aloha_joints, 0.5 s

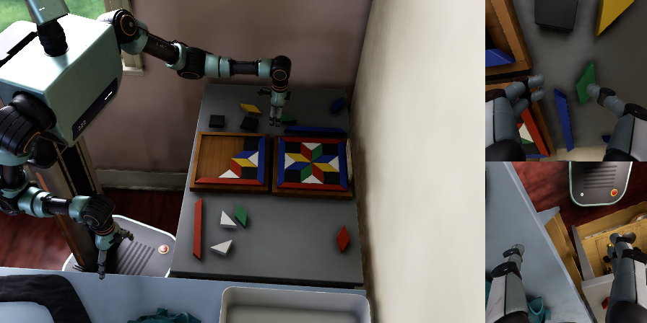R joints -27 3 135 3 -108 -88, 262 -244 50, 0 0 -100, 0 100 0, 126, tips 0 -75 146, 12 74 147, -12 74 147. L joints 26 35 65 31 -95 -96, 517 512 54, 0 -1 -100, -14 99 0, 60, tips 0 39 138, 12 -38 139, -12 -38 139. Torso joints 765. Base. Camera 945 -822 1402, -26 60 -75, 92 39 -1
[0.453, 0.605, 1.128, 0.543, -1.651, -1.679, 0.48, 0.000, 0.039, 0.138, 0.012, -0.038, 0.139, -0.012, -0.038, 0.139, -0.471, 0.058, 2.356, 0.055, -1.884, -1.528, 1.00, 0.000, -0.075, 0.146, 0.012, 0.074, 0.147, -0.012, 0.074, 0.147, 0.765, 0.000, 0.000, 0.000]

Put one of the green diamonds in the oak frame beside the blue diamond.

[0.586, 0.611, 0.856, 0.499, -1.537, -1.877, 0.48, 0.000, 0.039, 0.138, 0.012, -0.038, 0.139, -0.012, -0.038, 0.139, -0.472, 0.057, 2.357, 0.054, -1.884, -1.528, 1.00, 0.000, -0.075, 0.146, 0.012, 0.074, 0.147, -0.012, 0.074, 0.147, 0.765, 0.000, 0.000, 0.000]
